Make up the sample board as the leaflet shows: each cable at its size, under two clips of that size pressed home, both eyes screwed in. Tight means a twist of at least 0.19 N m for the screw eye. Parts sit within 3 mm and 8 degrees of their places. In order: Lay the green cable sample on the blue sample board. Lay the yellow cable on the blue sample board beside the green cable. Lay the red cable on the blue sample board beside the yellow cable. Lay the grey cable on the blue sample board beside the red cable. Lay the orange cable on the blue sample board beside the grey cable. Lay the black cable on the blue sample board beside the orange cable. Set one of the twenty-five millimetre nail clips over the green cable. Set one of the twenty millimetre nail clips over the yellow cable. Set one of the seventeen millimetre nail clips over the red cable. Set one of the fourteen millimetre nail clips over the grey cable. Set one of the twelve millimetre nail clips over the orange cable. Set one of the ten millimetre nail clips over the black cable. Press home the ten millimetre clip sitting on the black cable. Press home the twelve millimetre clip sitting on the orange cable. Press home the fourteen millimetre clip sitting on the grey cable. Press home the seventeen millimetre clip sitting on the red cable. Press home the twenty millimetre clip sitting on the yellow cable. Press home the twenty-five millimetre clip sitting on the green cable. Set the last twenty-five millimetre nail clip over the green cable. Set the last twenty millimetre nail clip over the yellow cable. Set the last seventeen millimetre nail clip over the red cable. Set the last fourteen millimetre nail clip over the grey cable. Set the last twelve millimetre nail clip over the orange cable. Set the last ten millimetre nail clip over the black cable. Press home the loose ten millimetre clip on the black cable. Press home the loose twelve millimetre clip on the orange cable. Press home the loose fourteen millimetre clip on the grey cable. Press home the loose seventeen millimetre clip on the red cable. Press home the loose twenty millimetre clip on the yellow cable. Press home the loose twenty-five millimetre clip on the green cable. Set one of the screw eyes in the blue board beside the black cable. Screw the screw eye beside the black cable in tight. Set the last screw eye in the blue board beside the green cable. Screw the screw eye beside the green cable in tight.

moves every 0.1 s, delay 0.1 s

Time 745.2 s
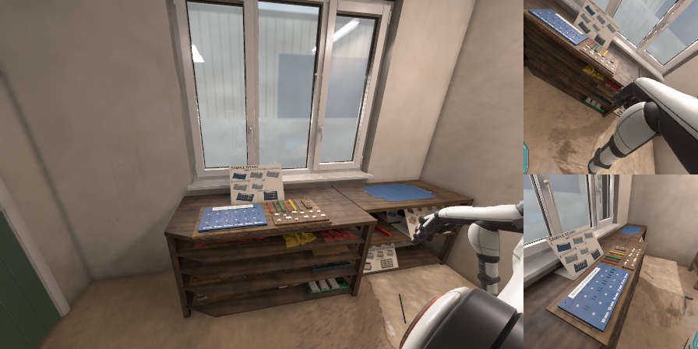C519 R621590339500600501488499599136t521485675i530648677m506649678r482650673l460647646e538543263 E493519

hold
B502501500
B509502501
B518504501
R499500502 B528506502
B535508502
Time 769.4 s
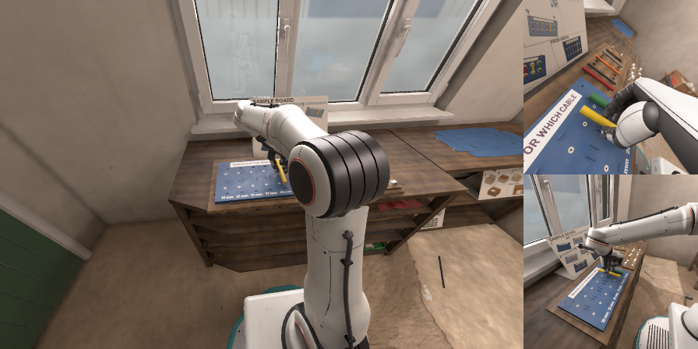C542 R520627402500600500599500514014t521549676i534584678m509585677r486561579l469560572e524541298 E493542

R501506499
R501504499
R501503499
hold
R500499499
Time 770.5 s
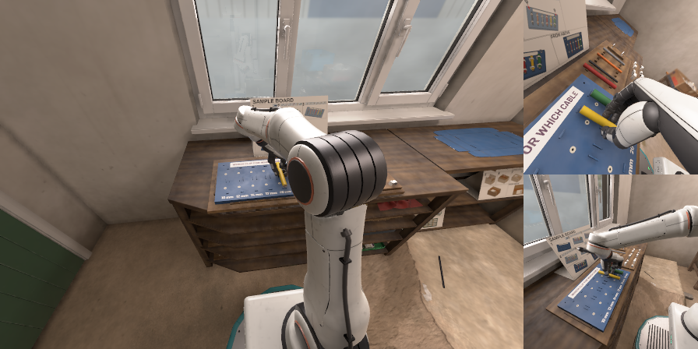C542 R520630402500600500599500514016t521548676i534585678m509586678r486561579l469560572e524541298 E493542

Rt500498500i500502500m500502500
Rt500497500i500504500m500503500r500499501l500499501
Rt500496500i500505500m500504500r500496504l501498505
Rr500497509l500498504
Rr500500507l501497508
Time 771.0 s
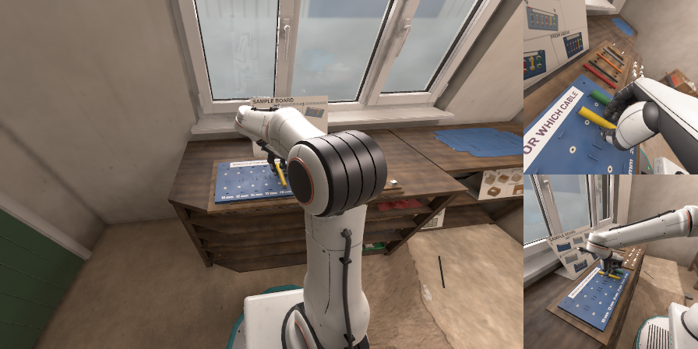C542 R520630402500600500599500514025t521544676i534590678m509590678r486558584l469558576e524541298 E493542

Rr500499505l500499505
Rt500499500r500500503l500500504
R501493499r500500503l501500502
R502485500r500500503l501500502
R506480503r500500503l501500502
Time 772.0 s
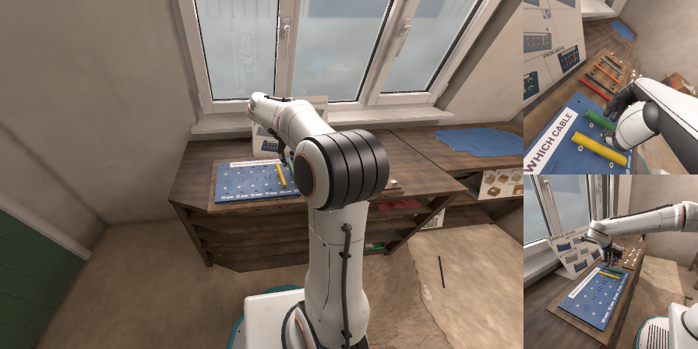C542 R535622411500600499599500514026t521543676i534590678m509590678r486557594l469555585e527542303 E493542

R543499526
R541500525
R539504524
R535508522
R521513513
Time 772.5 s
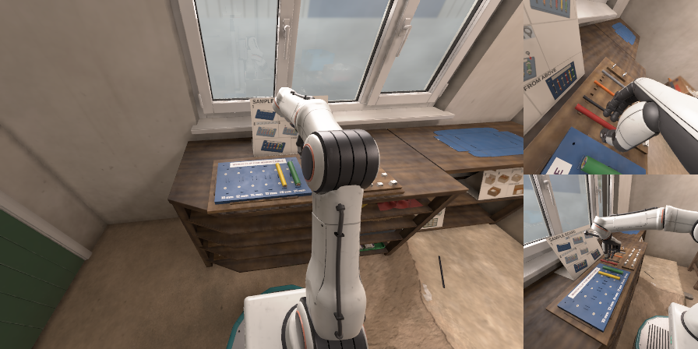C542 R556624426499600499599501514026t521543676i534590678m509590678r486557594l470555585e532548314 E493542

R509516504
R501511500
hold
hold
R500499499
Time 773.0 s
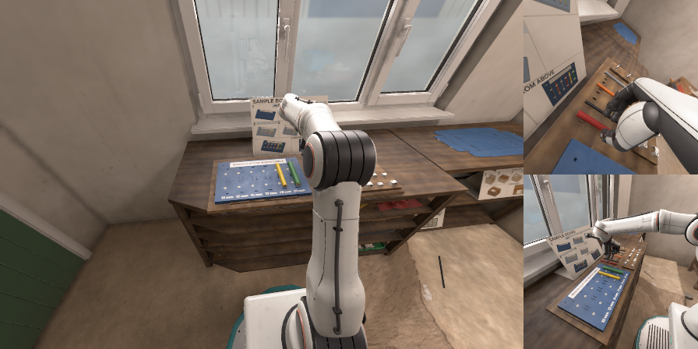C542 R559629427500600500599500514026t521543676i534590678m509590678r486557594l470555585e533549315 E493542

R500501499t500501500i500498500m500499500
R500507500t501503499i500497499l500500499
R499512500t500501500i500498500l500501500
R499515500t501503500i500498500m500499500l500500499
R500513499t501507499i499497499m500497499r500501496l500501497
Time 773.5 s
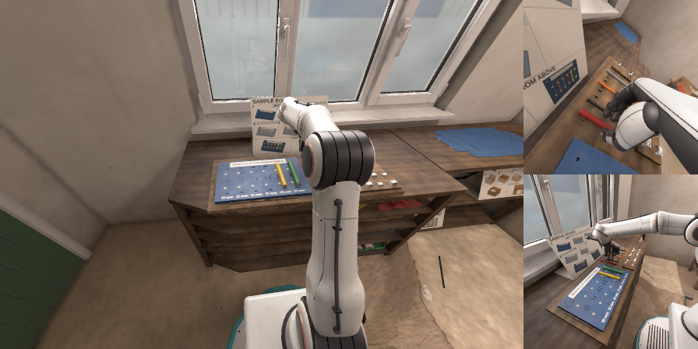C542 R558634427500600500599500514023t521545676i534588678m509589678r486557594l470556584e533549316 E493542

R500508499t500500501i500501500m500499500r499500500l501500500
Rl500500501
R500499499m500501501
Rt500497500r500500501
Rt500497500
hold
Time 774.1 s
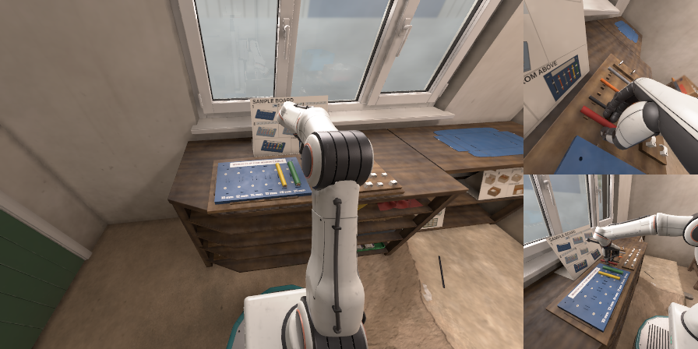C542 R558636427500600500599500514022t521545677i534589678m509588678r486557594l469556585e533550317 E493542

hold
R500500499t500498500
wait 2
Rt500503501i500495500m500494500
hold
Rt500504500i500495500m500494500
Rt500507500i500495500m500494500
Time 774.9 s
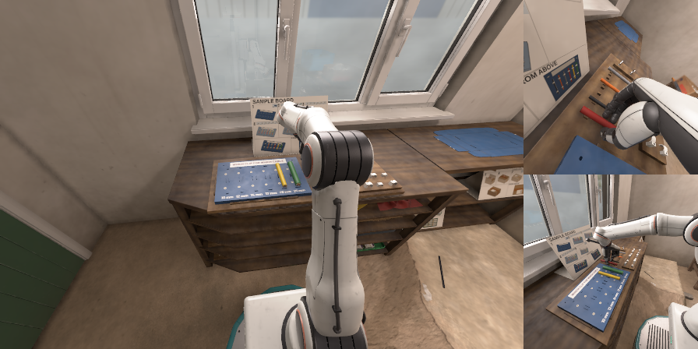C542 R558636427500600500599500514017t521546677i534584678m509584678r486557594l469556585e533550317 E493542

Rt500507499i500495500m500499499
Rt500502500i500497500
Rt500505498i499498499m499496498r500500499l501500499
Rt501509497i499496498m499493498r500500496l501501496
Rt501513495i499494497m499492497
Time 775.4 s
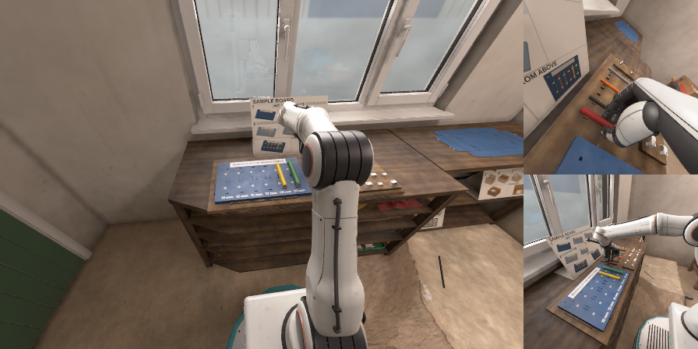C542 R558636427500600500599500514012t521549677i534582678m509582678r486557592l470556583e533550317 E493542

Rt501513496i499494498r500500496l501501496
Rr500500496l501501497
Rr500501496l501501497
Rr500501496l500501497
Rr500501496l500501497
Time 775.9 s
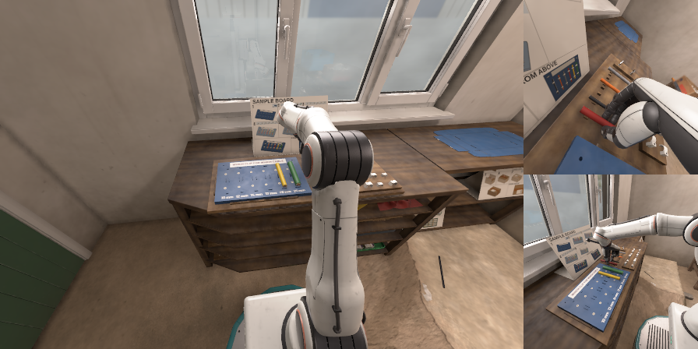C542 R558636427500600500599500514011t521549676i534582678m509581678r486557586l470558578e533550317 E493542

hold
R500496499r500501496l500501497
R500488499
R499476499l500501497
R497465498m500494498r499502498
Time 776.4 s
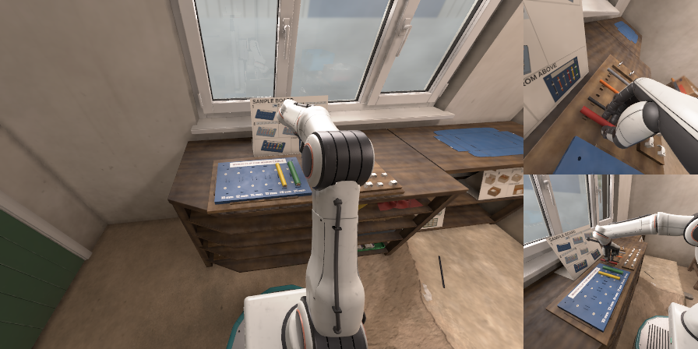C542 R558631427500600500599500514011t521549676i534582678m509581678r486558581l469559574e533549315 E493542

R487467492
R471478484
R459490478
R455497476
R454499476
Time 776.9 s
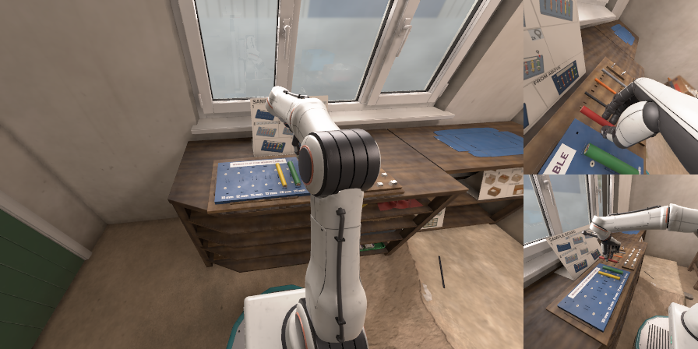C542 R542621418500600501599499514011t521549676i534582678m509581678r486560580l469560572e528544307 E493542

R453499476
R453500475
R453500475
R454501475
R454501476
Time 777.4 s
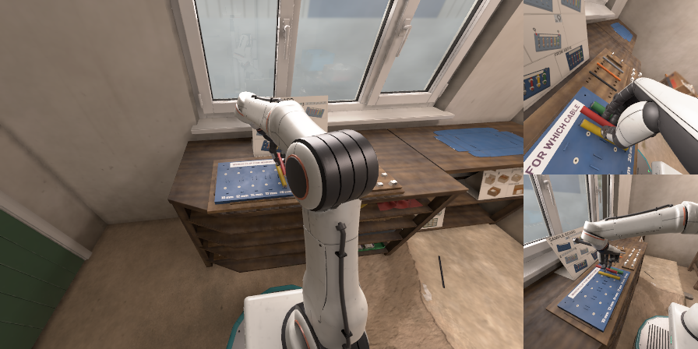C542 R516621405501600501599499514011t521549676i534582678m509581678r486560580l469560572e522542300 E493542

R464507480
R481515489499499501500
R493516495
R499508498
hold
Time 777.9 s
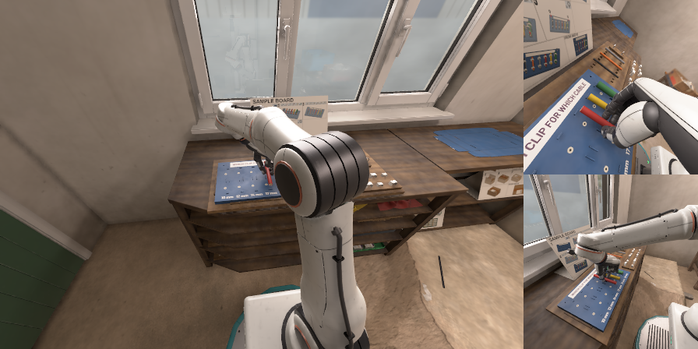C542 R506627399501600500599499514011t521549676i534582678m509581678r486560580l469560572e520542299 E493542

R501499499
hold
R501501500
R501504500
R501506499500499500500
R501506499
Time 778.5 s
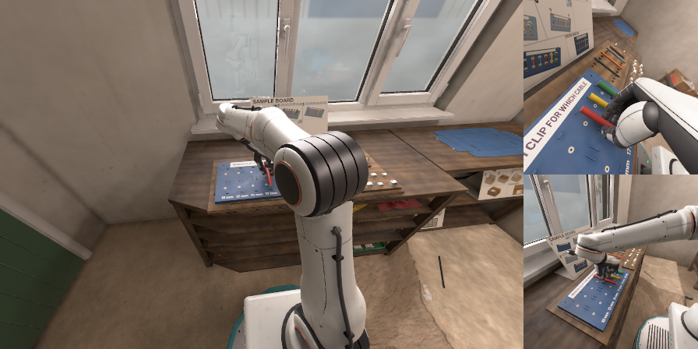C542 R506628400500600500599500515011t521549676i534582678m509581678r486560580l469560572e520542300 E493542

R500505499
R500504499
hold
hold
R501499500
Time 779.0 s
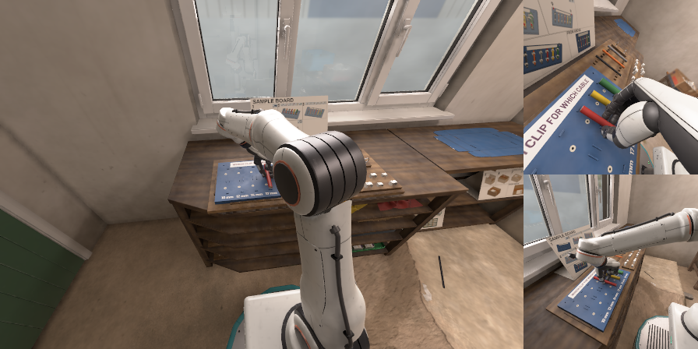C542 R506631400500600500599500515011t521549676i534582678m509582678r486560580l469560572e519542300 E493542

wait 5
R501498499
hold
hold
hold
Rt500506499i499497499m500497499
Rt499500500i500499500m500499500
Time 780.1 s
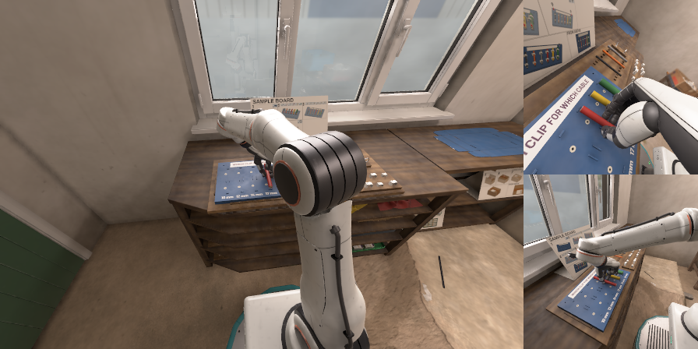C542 R506630400500600500599500515011t521549676i534582678m509582678r486560580l469560572e519542300 E493542

Rt500499500i500501500m500501500
Rt500499500i500502500m500502500
Rt500499500i500503500m500503500
Rt500496500i500506500m500507500r500499502l500499502
R501500499t500497500r501496505l500500504
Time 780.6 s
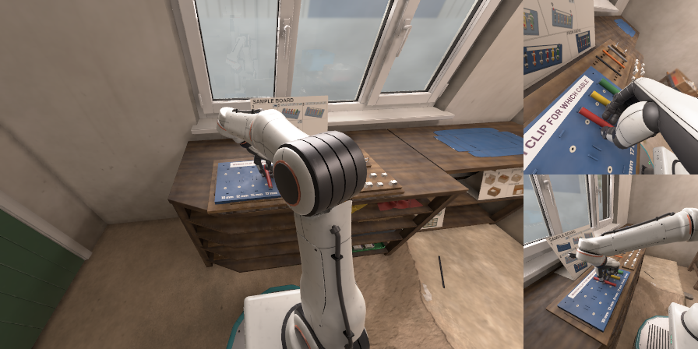C542 R506630400500600500599500515016t521547677i534584678m509584679r486560580l469560572e519542300 E493542

Rm500504499r500498508l500498505
Rr500499506l501497508
Rr500500504
R501495499r500500503l501500504
R501488499r500500503l501500502
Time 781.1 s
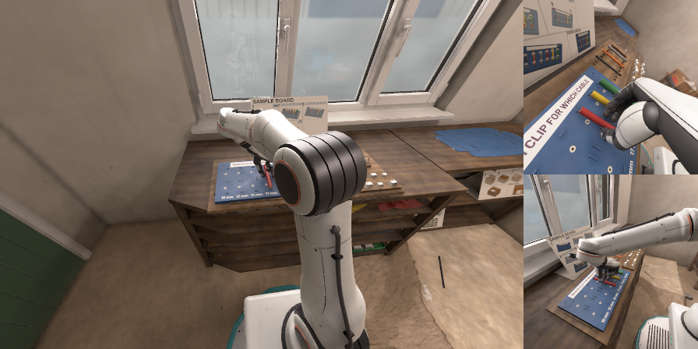C542 R506630400500600500599500515023t521544677i534588678m509589678r486557588l469556581e519542300 E493542

R501481499m500499500r500500503l501500502
R501477499r500500503
R501478500r500500503l500499502
R501481500
R500488499
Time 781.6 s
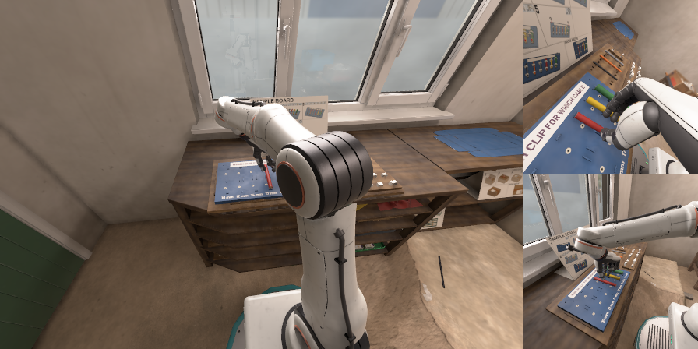C542 R506620400500600500599500515023t521544677i534588678m509588678r486557593l470556584e520541298 E493542

hold
hold
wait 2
Rt500498500i500503501
Rt500486503i499518504m499490492
Rt500465503i498539503m498474466
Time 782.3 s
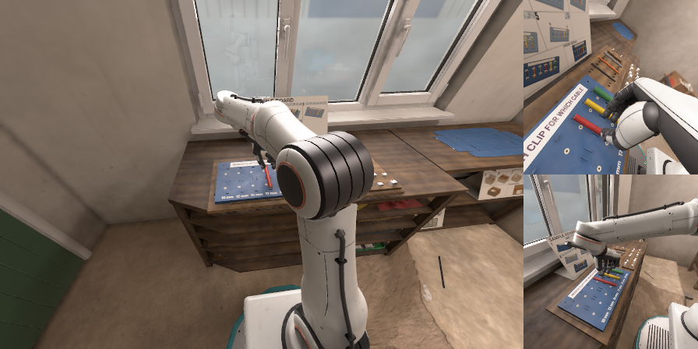C542 R506618400500600500599500515025t521543677i534590679m509588678r486557594l469555585e520541298 E493542

Rt500452500i494549499m499473443
Rt501459497i491539495m500488445
Rt501471495i492523495m502498467
Ri494509497m501499487
Rm501500492
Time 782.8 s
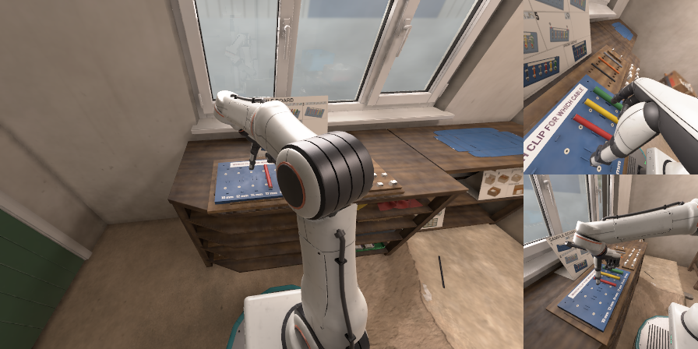C542 R506618400500600500599500515095t522488676i524647677m508562612r486557594l469555585e520541298 E493542

hold
R505499501t500509502i499490502
R516500504t499515502i499489502
R528501507t499516501i499490501
R541502511t500511500i500491500
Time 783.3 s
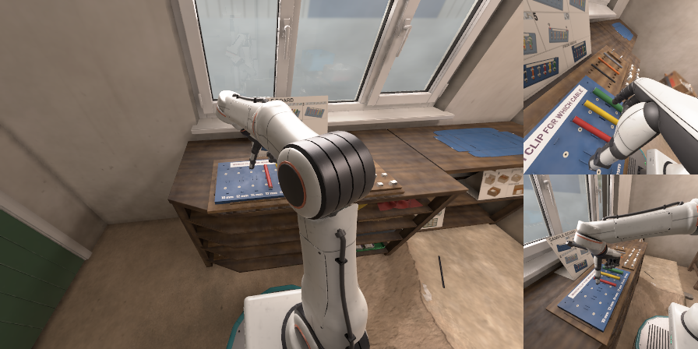C542 R510618401500600500599500516083t521496677i521638678m509562605r486557594l469555585e522541298 E493542

R548503514501500499500t500509500i500489500
R551504515501500498500t500511500i500489500
R550503514t500511500i500489500
R551503514501501498500t500509500i500490500
R552503515501501498500t500509500i500489500
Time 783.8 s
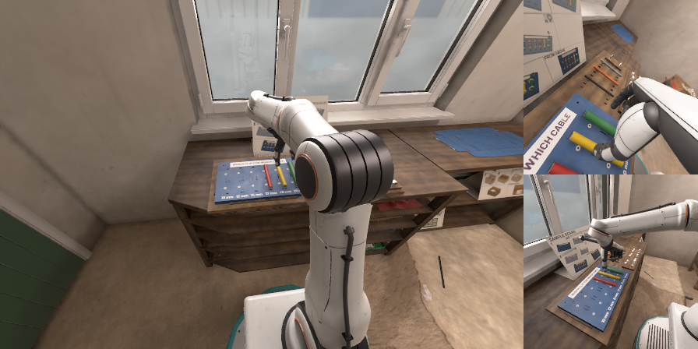C542 R536620410501600500599499516059t521512677i521622678m509562605r486557594l469555585e528541301 E493542

R551504515501500498500t500508496i500489493
R551504515501500498500t500509492i500489486
R551504515t501510484i502488479
R550503514501500497500t501508485i502490485
R551503515t500503492i502490492
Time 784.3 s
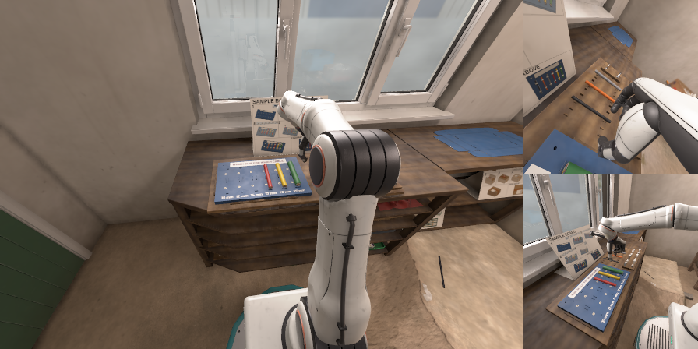C542 R565623419503600500599497515033t522528665i523602660m509562605r486557594l469555585e535544307 E493542

R550503515502501498500t501505492i501490498
R550504515502501498500t502510495i502489500
R550504515t502511495i501495500
R550503515501500497500t501508498i500496500
R550504514
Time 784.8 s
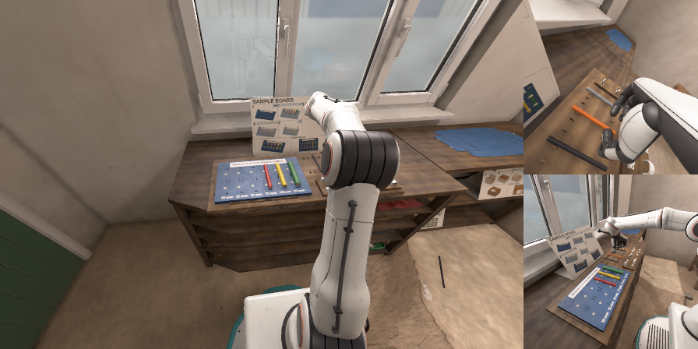C542 R592625428506600500599495515015t524539655i525589657m509562605r486557594l469555585e543550317 E493542

R547507514t500501500
R539511512502500498500t500501500i500499500
R522517507t500502500
R507517502t500501500
R500510500t500502500i500497499m500500499r500500499l501500499
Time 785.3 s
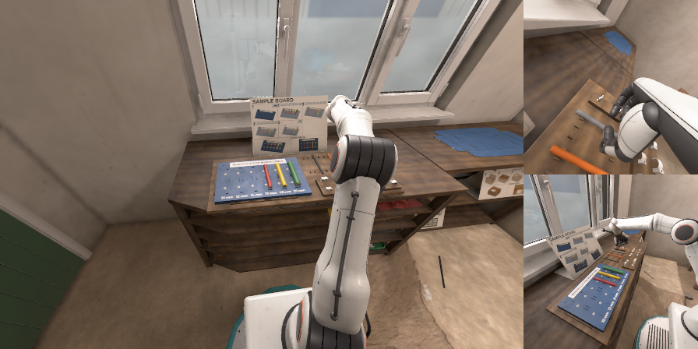C542 R612632434507600501599493514011t524543654i525588657m509562605r486557594l469555585e550556324 E493542

Rt500501500i500499500m500500501r499500500l501500500
Rt500502499i500498499m500500501r499500500
Rt500502500i500501500r500500501
hold
hold
hold
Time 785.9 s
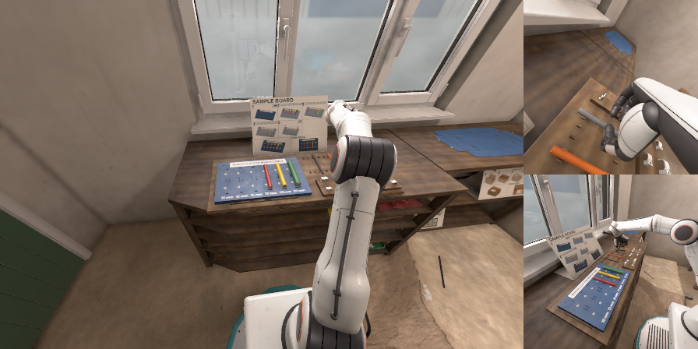C542 R612634434508600502599492514008t524546654i525588656m509562606r486557594l470555585e550556324 E493542

R499499499
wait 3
R500505499500501500500
R500512499
R500515499
R500512499
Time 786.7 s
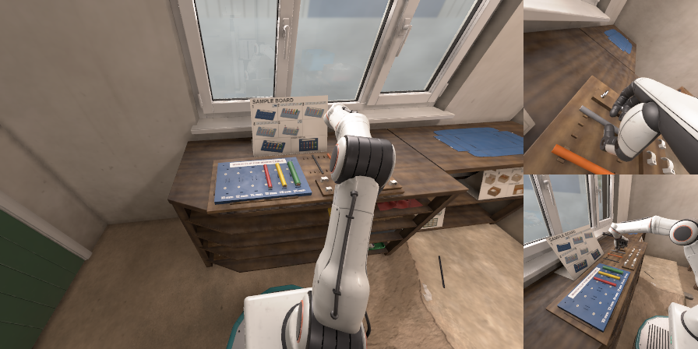C542 R612638434508600501599492514008t524546654i525588656m509562606r486557594l470555585e550557325 E493542

R500506499
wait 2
R499499499
hold
Rt500504500i500495500
hold
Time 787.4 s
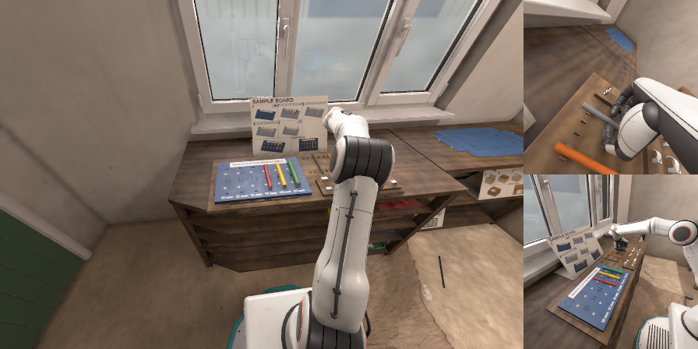C542 R612640434508600501599492514008t524546654i525588656m509562606r486557594l470555585e550557325 E493542

Rt500504500
Rt500503500i501495500
Ri501495500
R500499499t500503500i501495500
Rt500503500i500499500
